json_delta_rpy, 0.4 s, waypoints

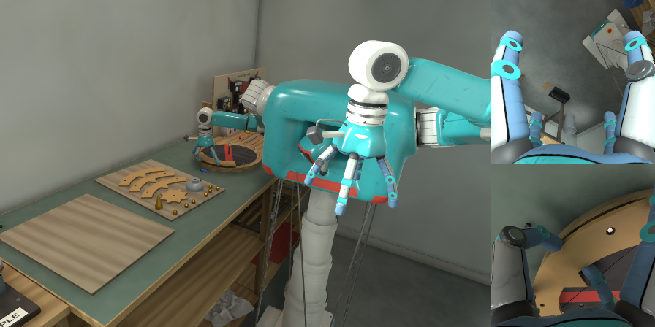R -175 -609 885, -1 2 -100, -96 28 2, 35, tips 0 -24 110, 93 0 111, 0 25 111, -90 0 113. L 484 124 1242, 0 0 -100, 0 -100 0, 126, tips 0 73 123, 73 0 123, 0 -73 123, -73 0 123. Base. Camera 1025 177 1504, -83 -40 -40, -46 89 7

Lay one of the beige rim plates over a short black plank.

{"right": {"position": {"x": -0.1, "y": 0.4, "z": -10.4}, "grip": 0.16, "thumb": {"thumb_x": 0.0, "thumb_y": 7.2, "thumb_z": -3.5}, "index": {"index_x": -4.6, "index_y": 0.0, "index_z": 3.5}, "middle": {"middle_x": 0.0, "middle_y": -13.1, "middle_z": -7.1}, "ring": {"ring_x": 5.3, "ring_y": 0.0, "ring_z": 3.7}}, "left": {"position": {"x": 0.0, "y": 0.1, "z": 0.0}}, "base": {"forward": 0.1, "left": 0.0, "turn_left": 0.0}}
